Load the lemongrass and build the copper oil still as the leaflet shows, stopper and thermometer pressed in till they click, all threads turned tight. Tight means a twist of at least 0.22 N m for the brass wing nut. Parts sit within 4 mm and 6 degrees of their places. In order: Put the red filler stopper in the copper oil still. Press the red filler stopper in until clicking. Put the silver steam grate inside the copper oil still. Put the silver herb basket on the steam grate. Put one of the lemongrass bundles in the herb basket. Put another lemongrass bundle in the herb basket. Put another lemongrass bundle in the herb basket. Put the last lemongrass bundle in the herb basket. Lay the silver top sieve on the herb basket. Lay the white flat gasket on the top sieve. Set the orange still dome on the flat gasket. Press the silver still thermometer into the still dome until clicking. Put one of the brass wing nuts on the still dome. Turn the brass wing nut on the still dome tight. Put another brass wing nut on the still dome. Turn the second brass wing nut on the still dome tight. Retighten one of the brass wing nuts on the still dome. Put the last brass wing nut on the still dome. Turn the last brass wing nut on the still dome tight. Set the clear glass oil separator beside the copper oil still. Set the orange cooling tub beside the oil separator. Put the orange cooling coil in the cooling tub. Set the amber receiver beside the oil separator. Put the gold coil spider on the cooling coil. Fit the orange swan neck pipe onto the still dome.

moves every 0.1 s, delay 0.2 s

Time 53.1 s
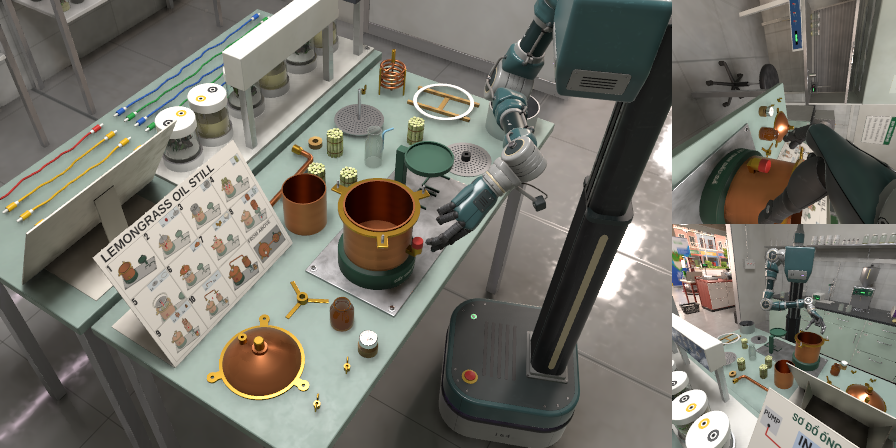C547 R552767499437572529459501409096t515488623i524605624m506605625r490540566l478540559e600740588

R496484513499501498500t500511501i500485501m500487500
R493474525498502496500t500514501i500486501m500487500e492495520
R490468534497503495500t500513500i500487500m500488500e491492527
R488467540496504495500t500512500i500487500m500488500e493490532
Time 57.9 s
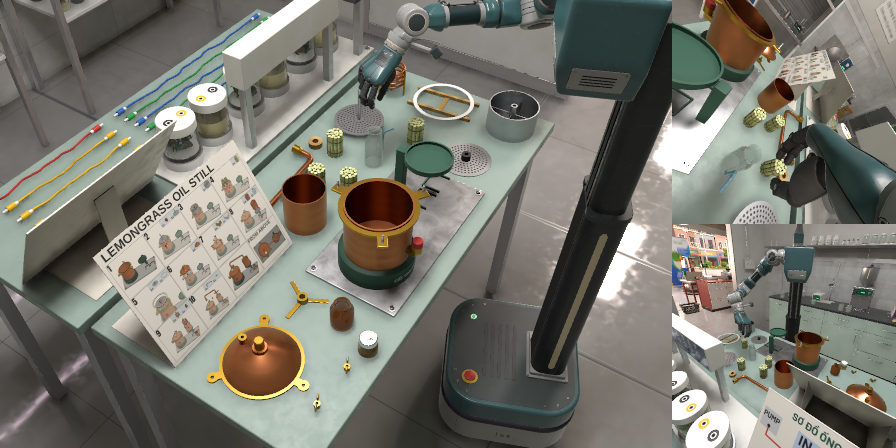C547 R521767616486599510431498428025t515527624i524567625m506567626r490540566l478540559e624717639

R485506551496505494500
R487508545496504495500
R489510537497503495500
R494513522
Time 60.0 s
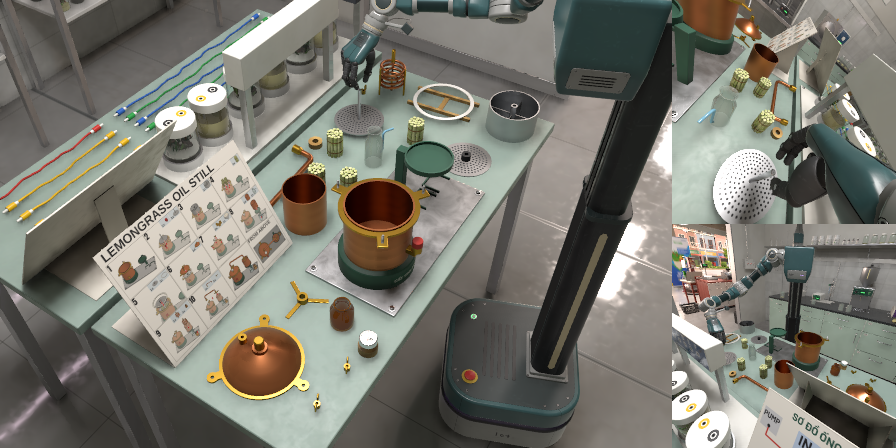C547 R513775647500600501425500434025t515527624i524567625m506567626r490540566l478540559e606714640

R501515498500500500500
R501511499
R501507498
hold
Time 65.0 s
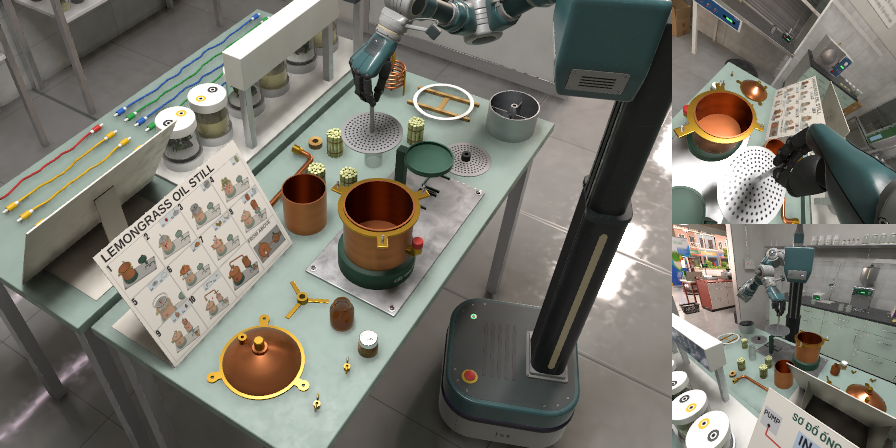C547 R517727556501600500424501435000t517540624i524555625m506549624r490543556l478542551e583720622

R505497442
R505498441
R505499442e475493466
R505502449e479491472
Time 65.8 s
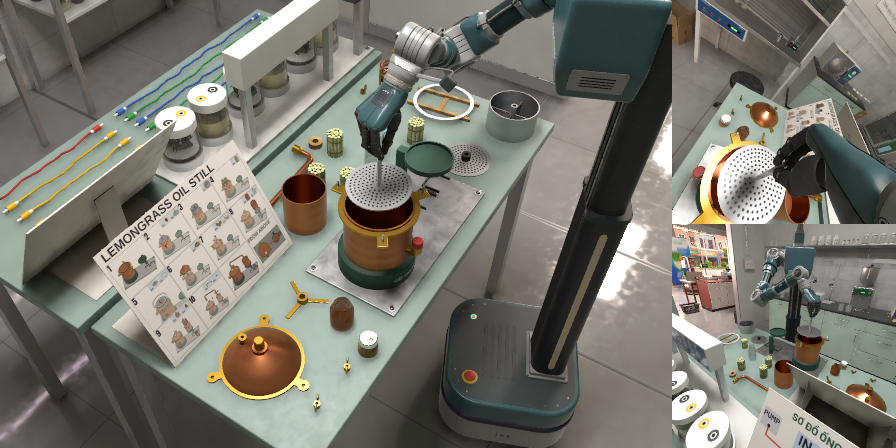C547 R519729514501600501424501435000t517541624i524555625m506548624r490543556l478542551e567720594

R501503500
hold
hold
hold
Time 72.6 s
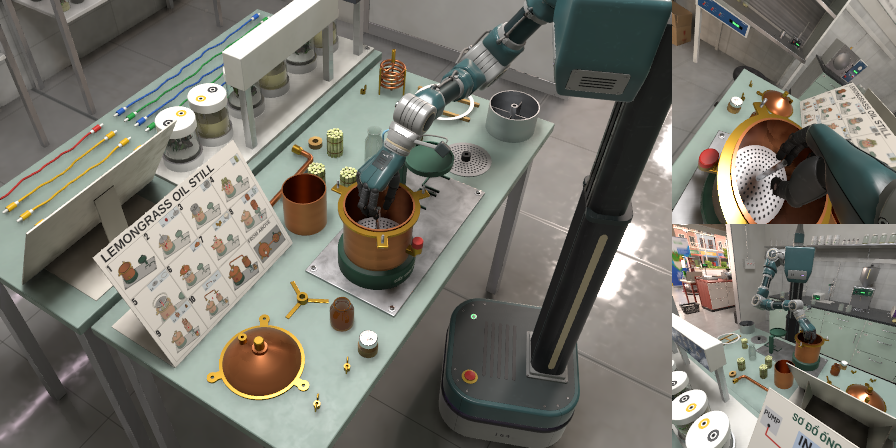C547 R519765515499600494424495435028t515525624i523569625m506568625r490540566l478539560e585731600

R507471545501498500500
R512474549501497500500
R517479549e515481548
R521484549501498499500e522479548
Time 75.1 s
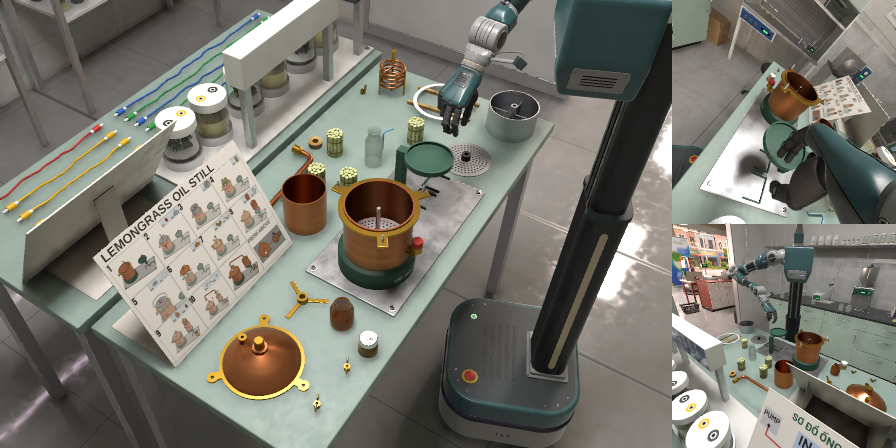C547 R570760577500600497434498425033t515523624i523571625m506571625r490540566l478539560e637689656

Re521517487
R500500499e522520483
Re524523479
Re524524476
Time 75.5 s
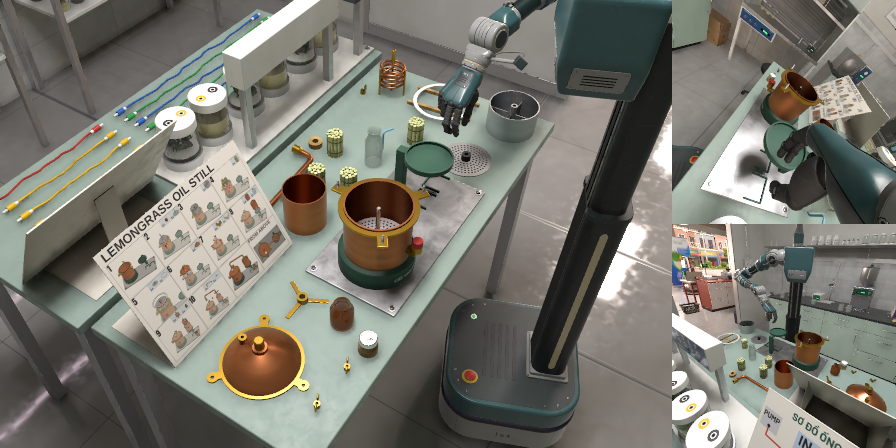C547 R571760577500600497434498425033t515523624i523571625m506571625r490540566l478539560e647699649

Re523525472
Re523526468
Re521527464
Re519528460
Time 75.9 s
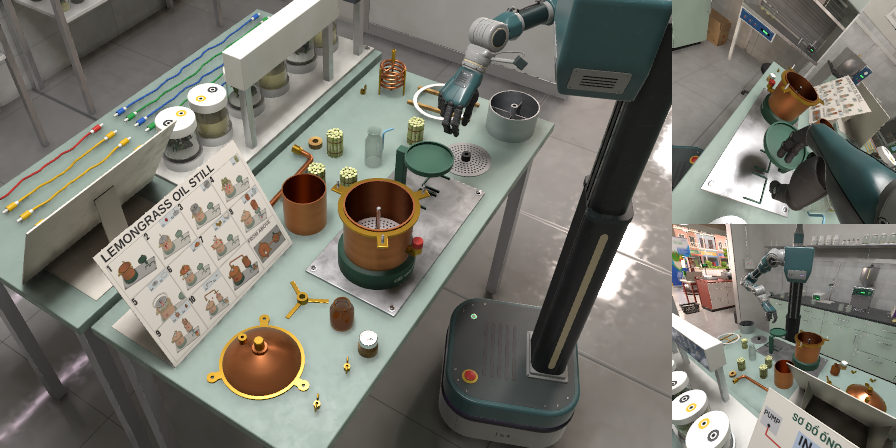C547 R571760577500600497434497425033t515523624i523571625m506571625r490540566l478539560e657710636

R499500499e516528457
Re512526454
Re509524452
Re506523450
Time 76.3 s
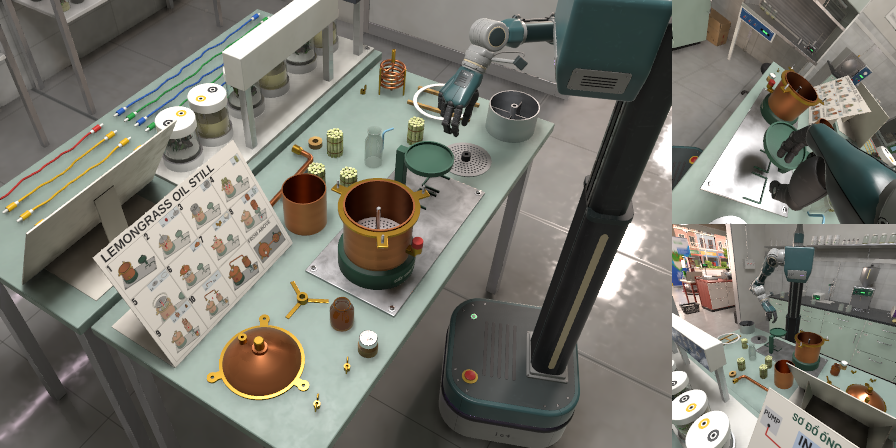C547 R571760577500600497434497425033t515523624i523571625m506571625r490540566l478539560e662719623

Re502520452
Re500512469
hold
hold
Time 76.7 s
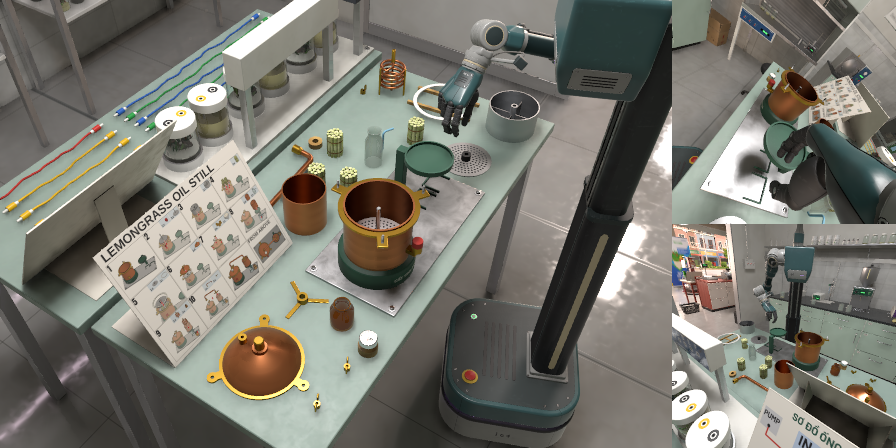C547 R571760577500600497434498425033t515523624i523571625m506571625r490540566l478539560e664730599

R505499506
R510499512500499500500
R515500517
R518500522501499501500e520484508
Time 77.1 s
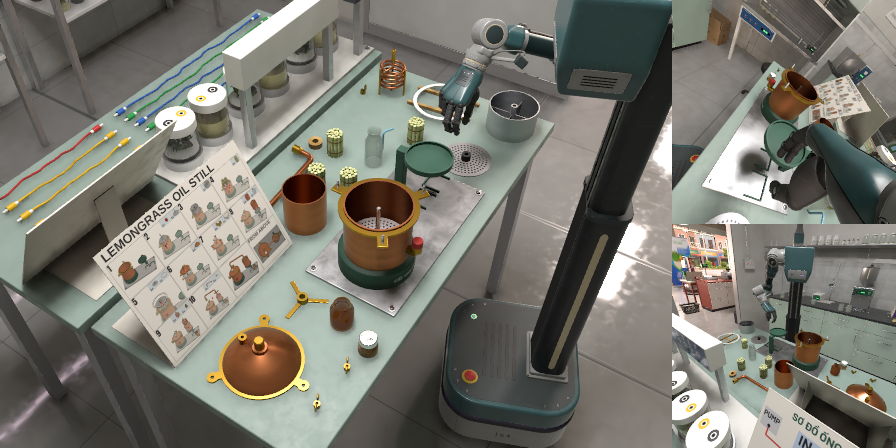C547 R572760579500600497434498425033t515523624i523571625m506571625r490540566l478539560e664729600

R525500530501498500500e526479509
R531500537501497500500e529472511
R534500542e530469509
R534500542501498500500e527470506
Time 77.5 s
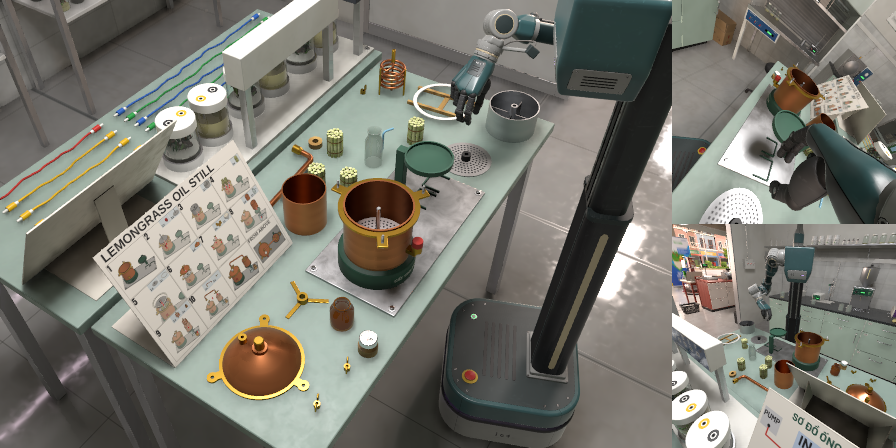C547 R581760590500600497436498423033t515523624i523571625m506571625r490540566l478539560e673722603

R534500542501497499500e522474504
R533500542501497499500e517480500
R533503542501498499500e511492491
R533507541501498499500e504503485
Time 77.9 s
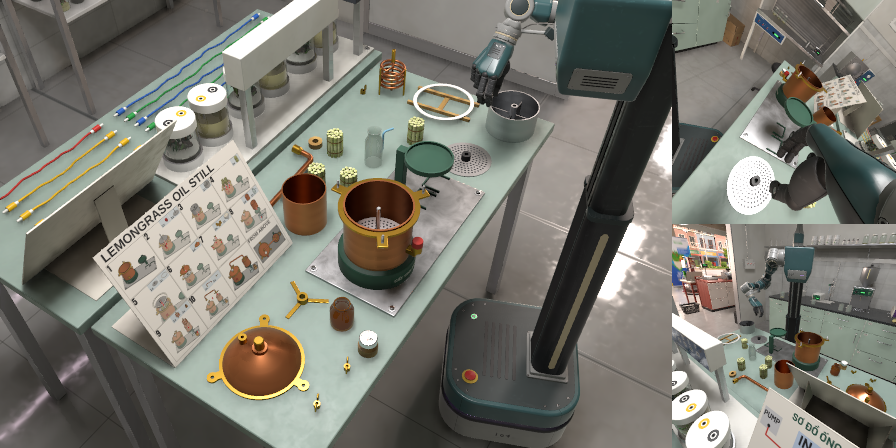C547 R597760608500600498439498421033t515523624i523571625m506571625r490540566l478539560e685710606

R532515538501497499500e498508488
R529523536501497500500e497505498
R526532534501497499500e497502505
R524536530501497499500
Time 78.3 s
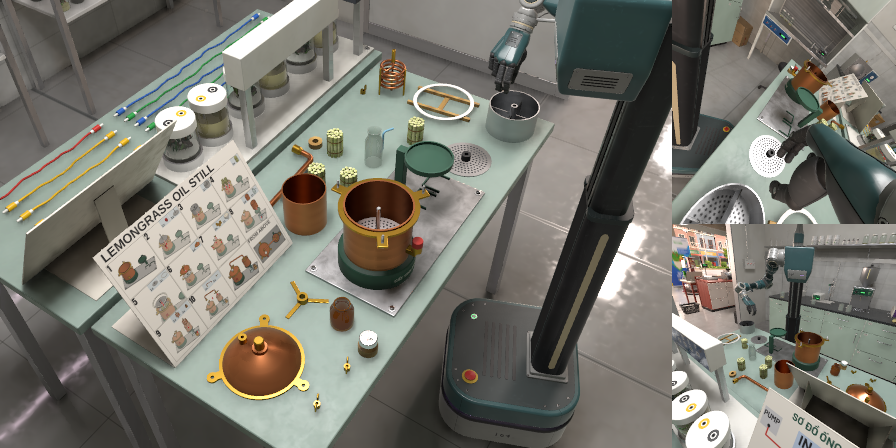C547 R611764625499600499442499419033t515523624i523571625m506571625r490540566l478539560e687709601

R519535524
R514531517501499499500
R508525509501499499500
R502518504
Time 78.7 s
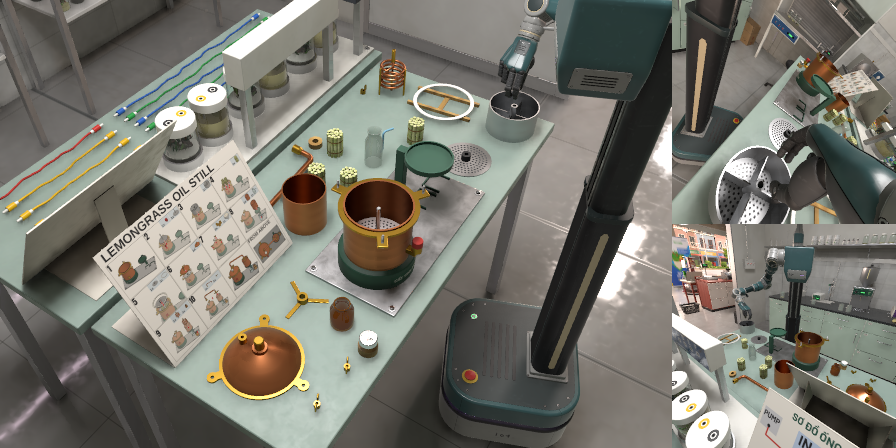C547 R621779638500600499444499417033t515523624i523571625m506571625r490540566l478539560e685710603

R499509501
R499503499501500500500
hold
hold
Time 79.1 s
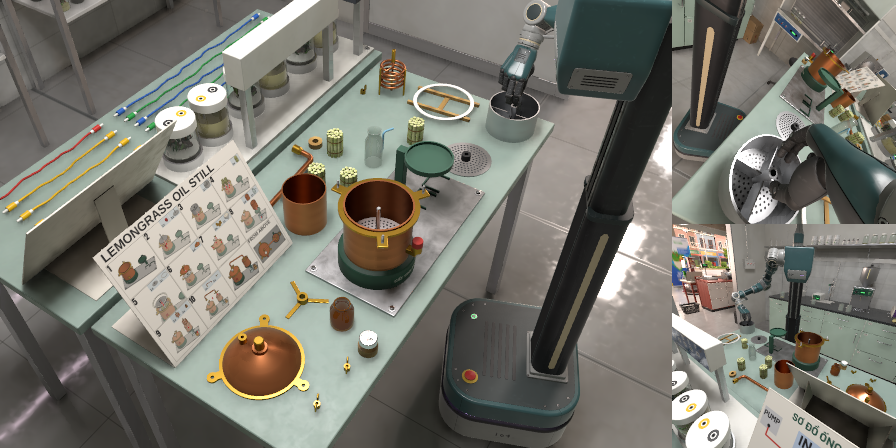C547 R622785640500600500445500417033t515523624i523571625m506571625r490540566l478539560e683712604

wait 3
R498499500
hold
hold
R499500499
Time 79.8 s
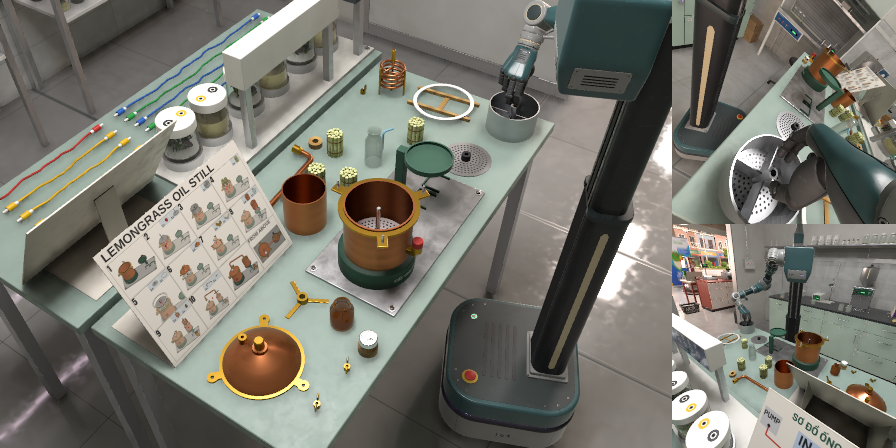C547 R622785640500600500445500417033t515523624i523571625m506571625r490540566l478539560e683712604

hold
R499501499
R499507498
R499514498501500499500
R499516499
R499515499
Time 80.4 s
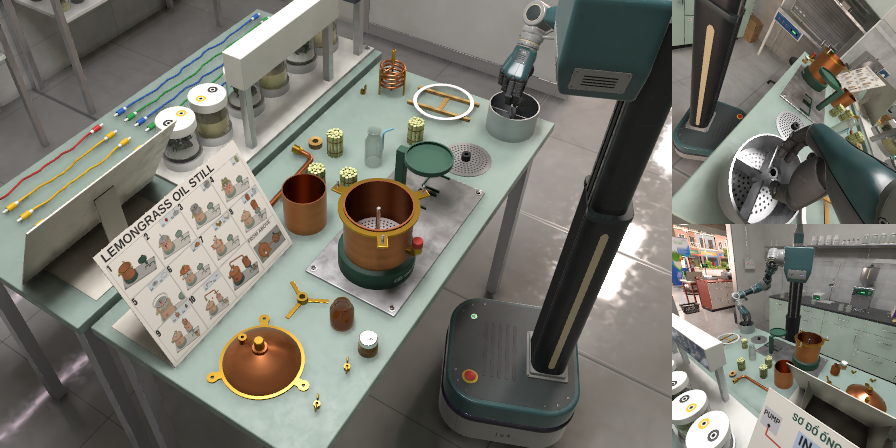C547 R622786640500600500445500417033t515523624i523571625m506571625r490540566l478539560e683713604

R499512499
R499508499
R499504499
hold
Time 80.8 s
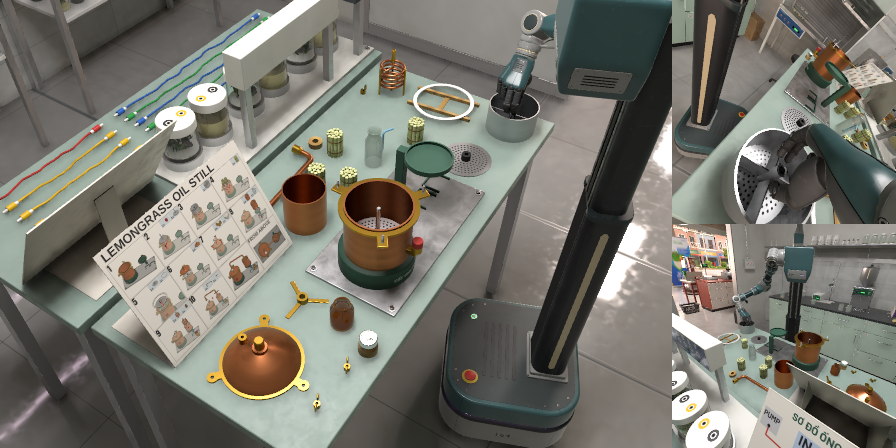C547 R622793639501600501445501417033t515523624i523571625m506571625r490540566l478539560e681715604

hold
hold
Rt500505500i500496500m500495500
hold
Rt500505500i500495500m500495500
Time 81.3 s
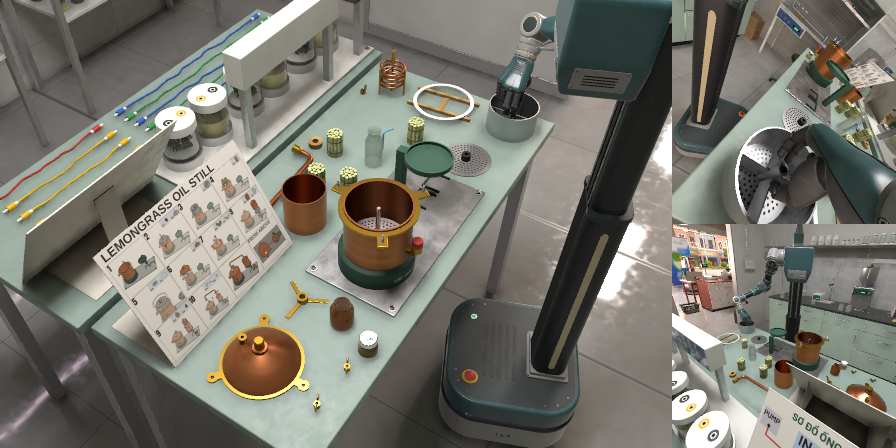C547 R622794639501600501445501417031t515524624i523570625m506570625r490540566l478539560e680715604

Rt500504500i500495500m500495500
Rt500504500i500495500m500495500
Rt500504500i500495500m500495500
Rt500501500i500495500m500495500
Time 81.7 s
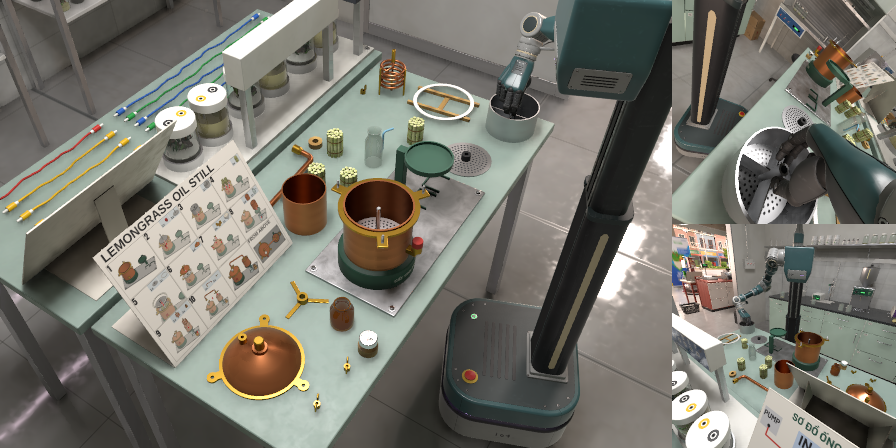C547 R622794639501600501445501417018t515529624i523564625m506563625r490540566l478539560e680715604

Rt500499500i500495500m500495500
Ri500495500m500495500
Ri500495500m500500499
Ri500495500
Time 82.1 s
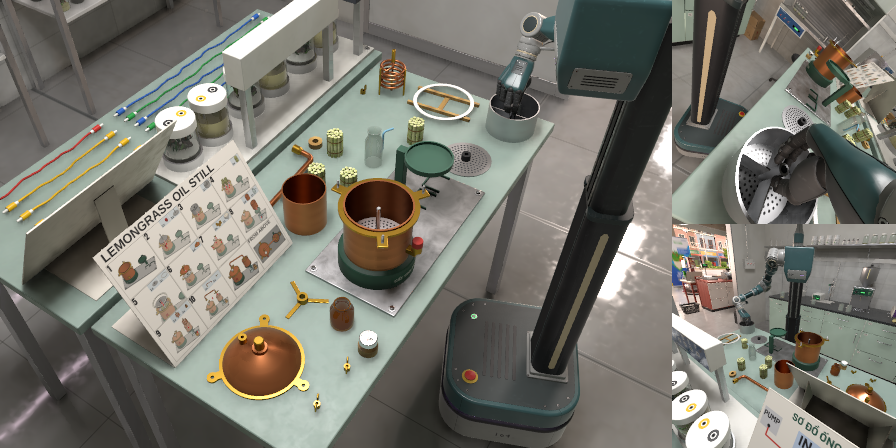C547 R622794639501600501445501417013t515529625i523558626m506558626r490540566l478539560e680715604

Rt500503499i500499499m500498499
Rt501508498i499497498m500495499r500500499l501500499
Rr500500497l501500497
Rt501508499i499496499m499495499
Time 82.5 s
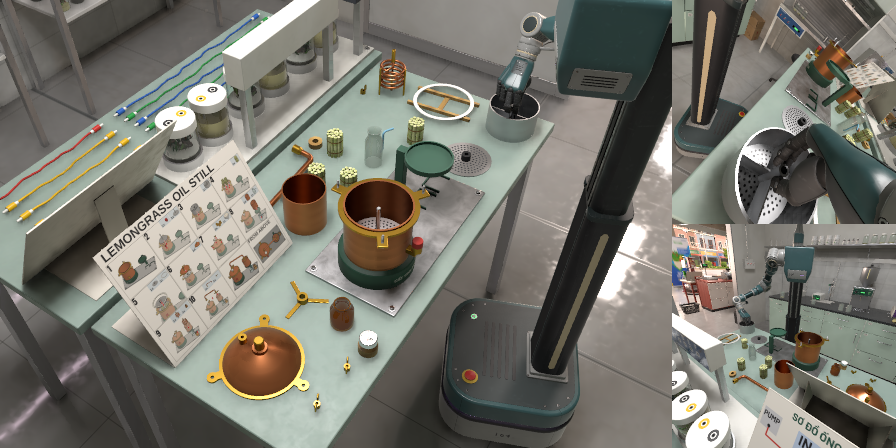C547 R622794639501600501445501417012t515529624i524556626m506557625r490540566l478539560e680715604

Rt500508498m499495498r500500497l501500497
Rr500500497l500500498
Rl500500498
Rr500500497l500500498
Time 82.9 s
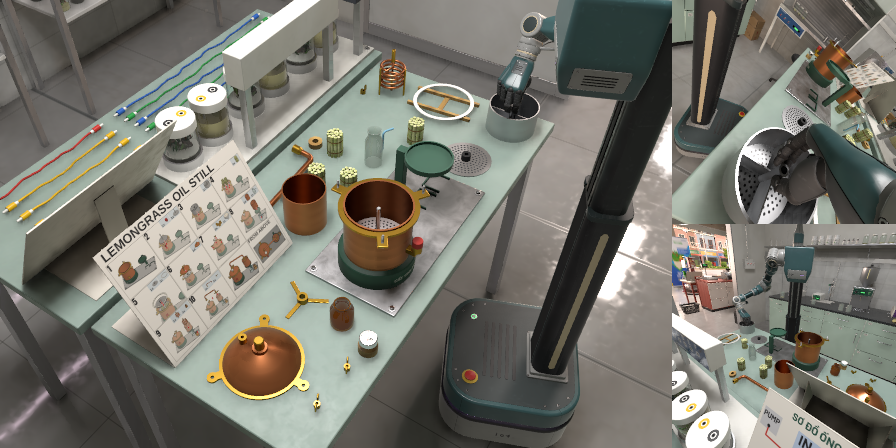C547 R622794639501600501445501417010t515530624i523556625m506557625r490540562l479539556e680715604

R499494500
R499484500r500501497l500501498
R493474498t500509498l500501498
R481469494t500508498
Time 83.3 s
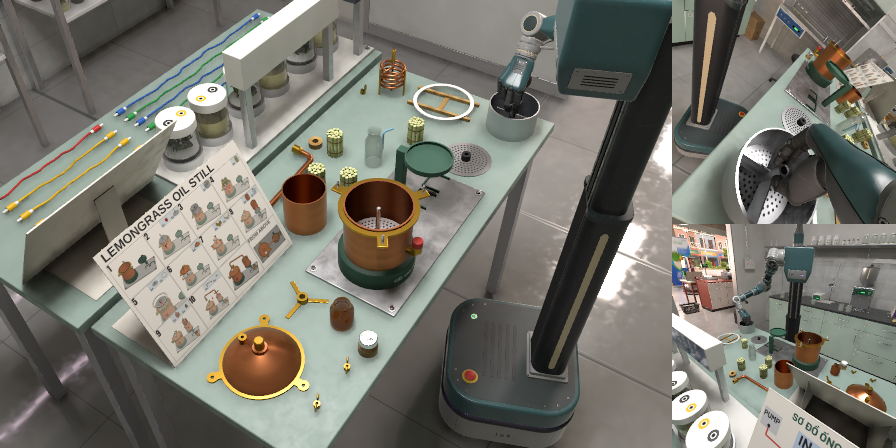C547 R622791640501600501445501417010t515530624i523555625m506556625r490540559l479540554e681714604

R469468490t500509498m500495498r500501499l500501498
R459469488t500510497i499496498m500494497
R455471487t500511497i499495498m500493497r499501499l500501499
R454471487r499501499
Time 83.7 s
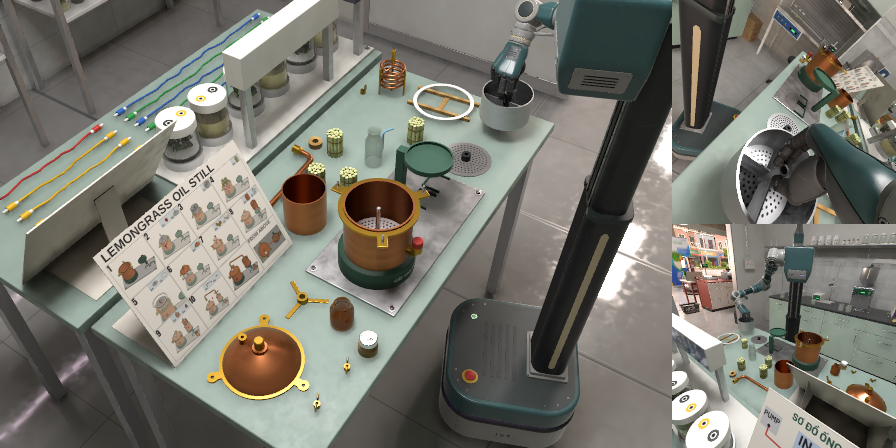C547 R611778637501600501445502417010t515531624i523555625m506557625r490542557l478541551e681713607

R454471487
R454471486r500501499e475511519
R455472484e472511518
R456473481e470510519
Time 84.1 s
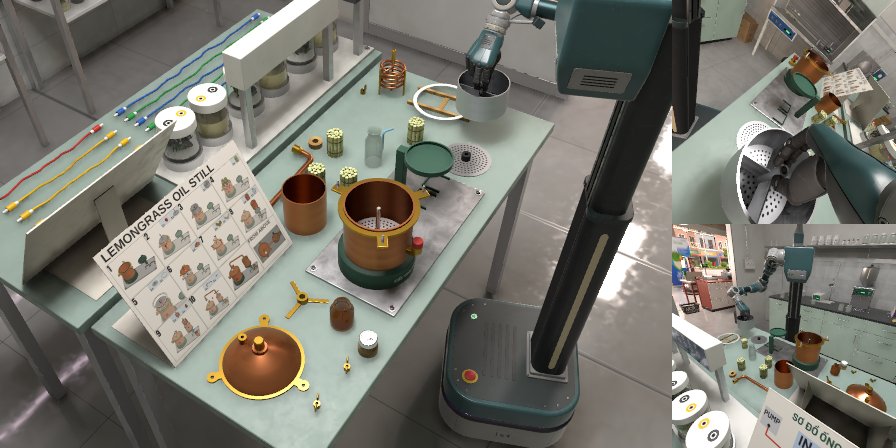C547 R591766632501600501445502417010t515531624i523555625m506557626r490543556l478542551e672717615

R456474477
R458476473
R460479468
R462482464
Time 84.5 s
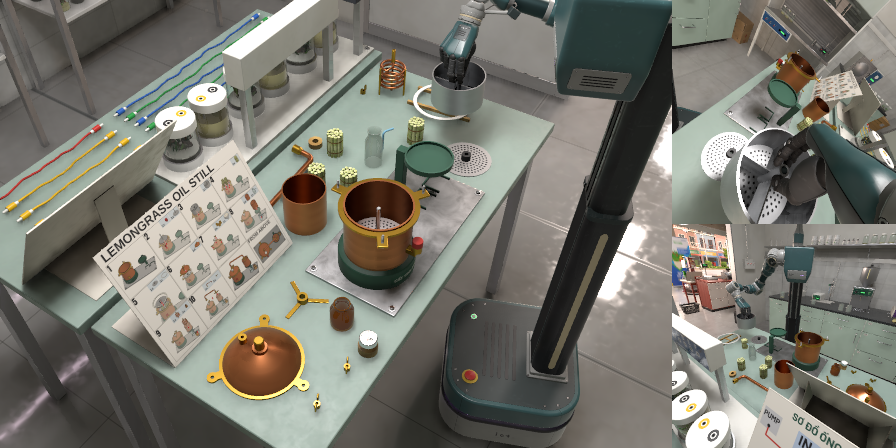C547 R575757624501600501445502417010t515531624i523555625m506556626r490543556l478542551e663720621

R464484461e464513503
R466486459e462514499
R467487457e461514496
R467488457e459513494
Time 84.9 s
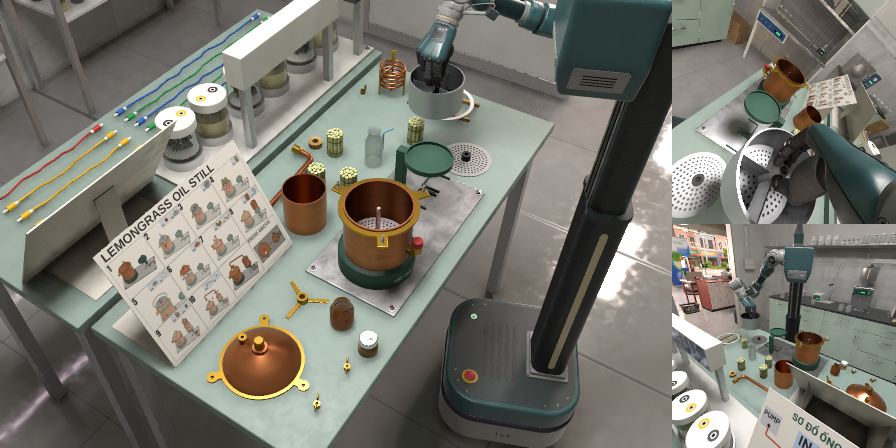C547 R556749607501600501445502417010t515531624i523555625m506557626r490543556l478542551e643726625

R467487457e457512491
R468487457i499496499m499492496e455511487
R468487456e455510484
R468488456e455508481
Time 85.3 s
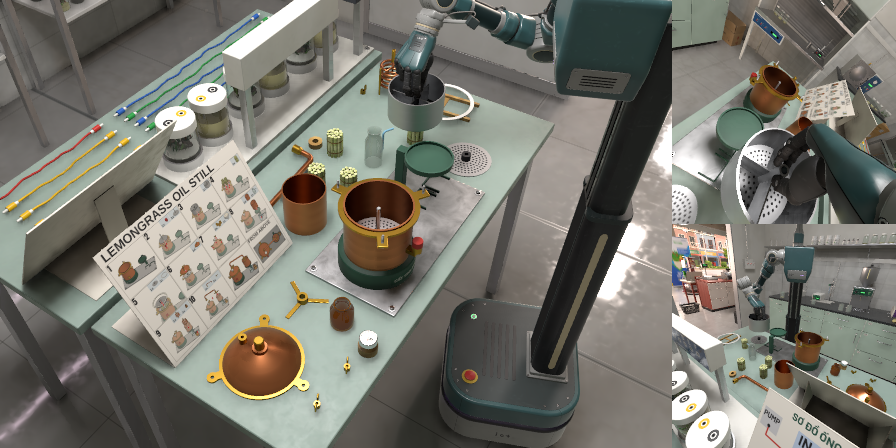C547 R544745592501600501445502417010t515531624i523555625m506556626r490543556l478542551e629730623

R470488455e457506478
R473489454e459504475
R477490451
R480492449
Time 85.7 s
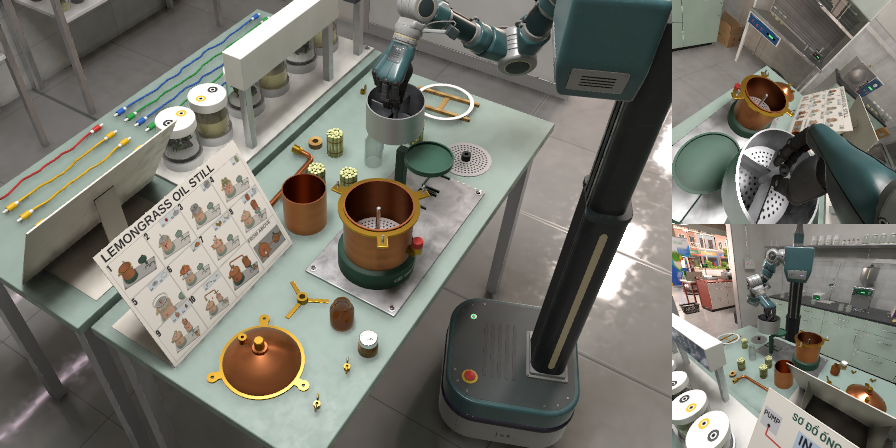C547 R530741573501600501445502417010t515531624i523555625m506556625r490543556l478542551e609734615

R485493447
R489495446e475499475
R493496445e474493488
R497498445e472487498
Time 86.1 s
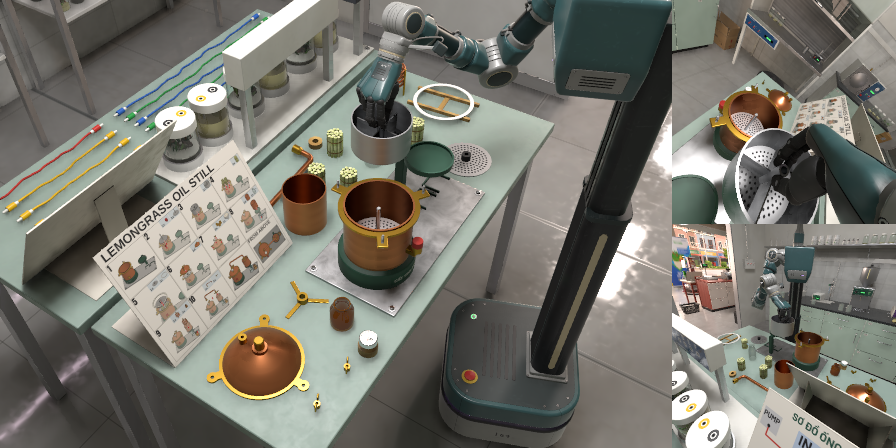C547 R520738549501600501445502417010t515531624i523555625m506556625r490543556l478542551e591734601

R499498446e469484500
R500499445e467482496
R499501449e472485489
R500504456e483493481
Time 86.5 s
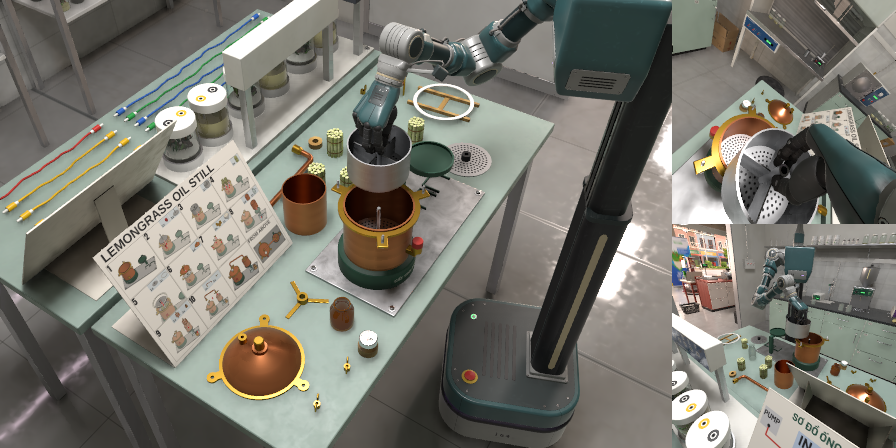C547 R519738529501600502444502417010t515531624i523555625m506556625r490543556l478542551e582730600

R501508469
R501511483
R501510494
R501505499500501500500
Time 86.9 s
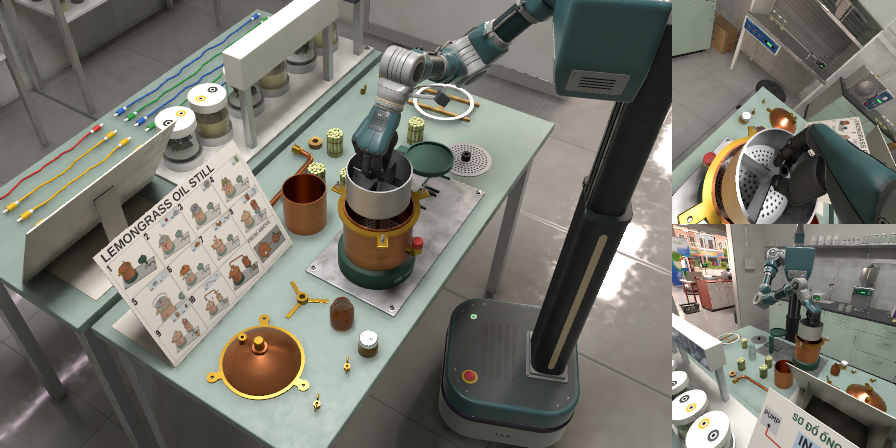C547 R518741513501600501444502417010t515531624i523555625m506556625r490543556l478542551e574726593

R501501500
Rt499510497
hold
hold
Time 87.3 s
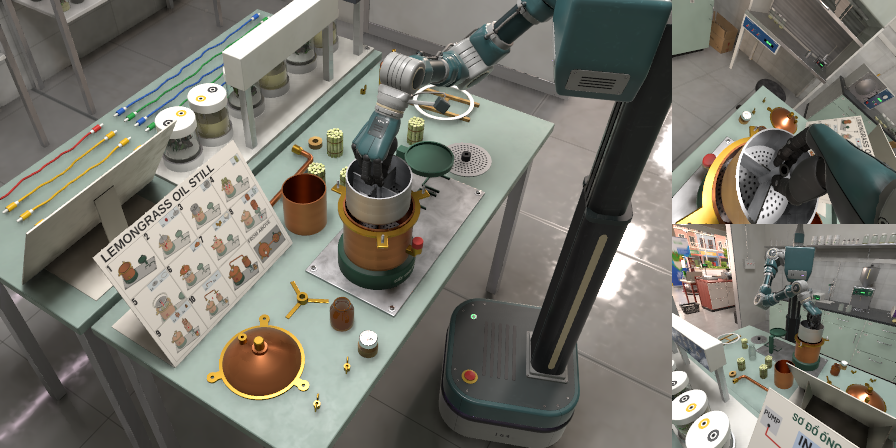C547 R518743513501600501444502417010t515531624i523555625m506556625r490543556l478542551e574727593

hold
hold
R502499499
hold
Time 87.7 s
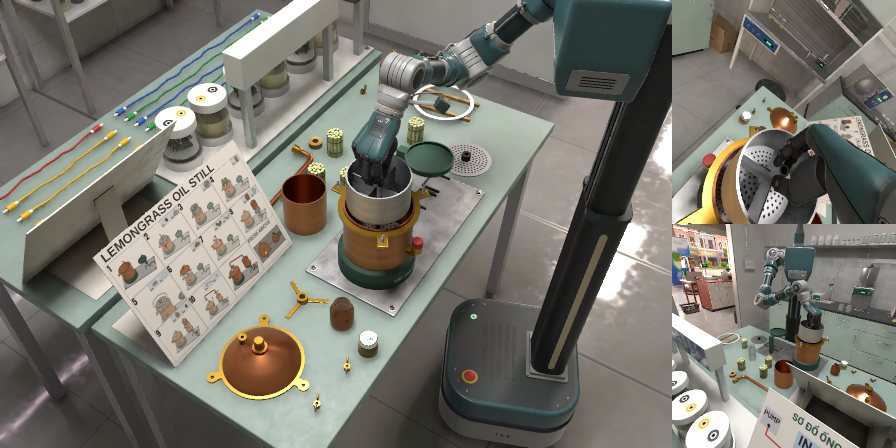C547 R518743513501600501444502417010t514531624i523555625m506556625r490543556l478542551e575727593

R502499499
hold
hold
R502502499498499501500
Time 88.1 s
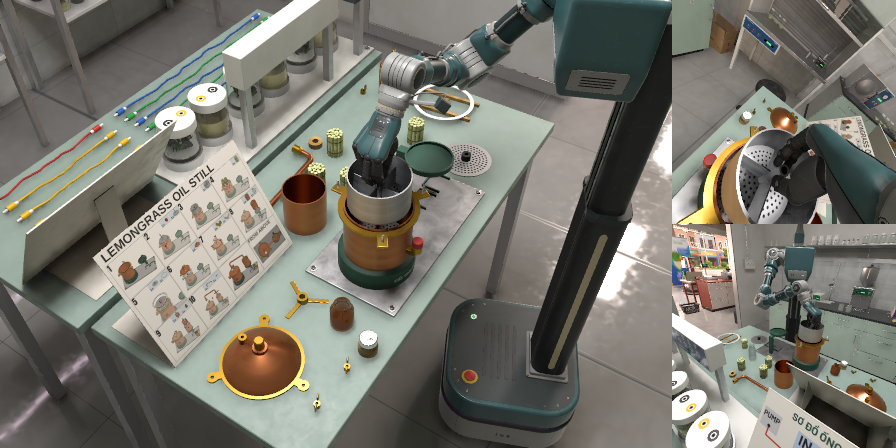C547 R518743512501600501444502417010t514531624i523555625m506556625r490543556l478542551e575727593

R503504499496498502500
hold
hold
hold
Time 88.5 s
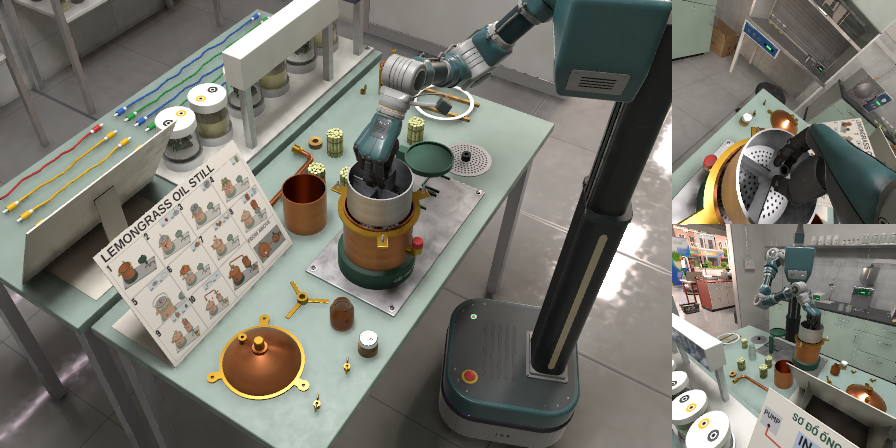C547 R519744512499600498445498416010t514531624i523555625m506556625r490543556l478542551e576728594

hold
hold
hold
R501502499499500500500
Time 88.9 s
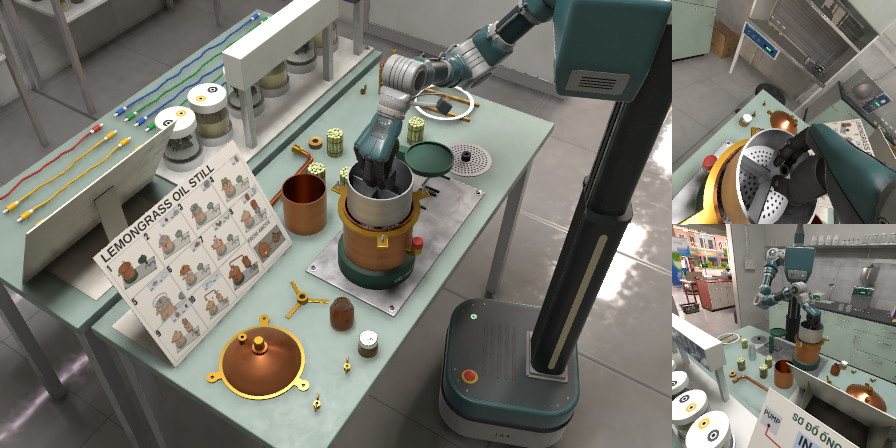C547 R519744512499600498445498416010t514531624i523555625m506556625r490543556l478542551e577728594

R500505498
R500508498
R501508499
R501507499
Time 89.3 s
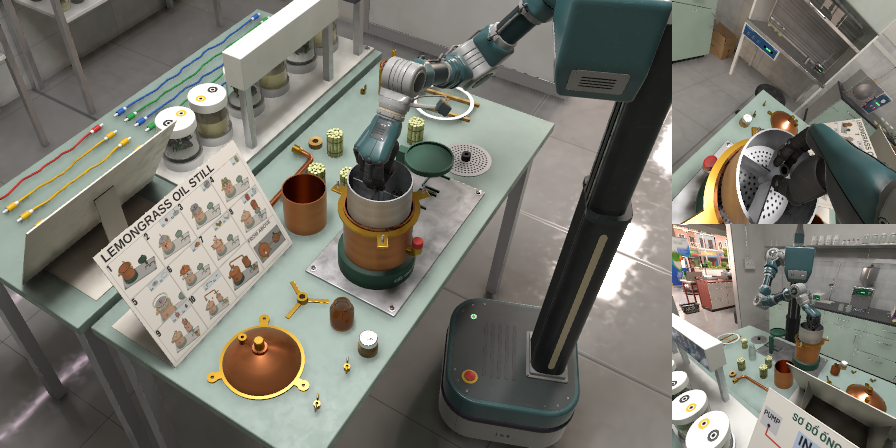C547 R519746512500600497445497416010t514531624i523555625m506556625r490543556l478542551e578729594

R501505499
R501503499
hold
hold
